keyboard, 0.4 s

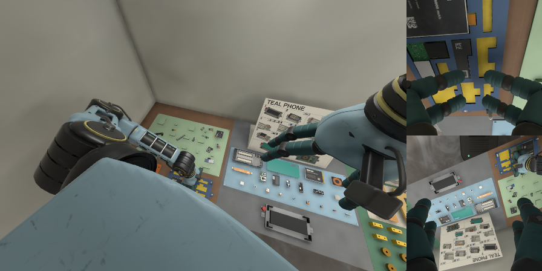R 181 231 79, 0 100 0, -80 0 60, 112, tips 19 -66 131, 19 66 131, -19 66 131, -19 -66 131. L -45 700 172, 12 99 -8, 37 3 93, 20, tips 19 18 109, 19 -18 109, -19 -18 109, -19 18 109. Base. Camera 719, 0 84 54, 100 0 0

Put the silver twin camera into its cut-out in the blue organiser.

L> d57 r15 w83 e30 l1
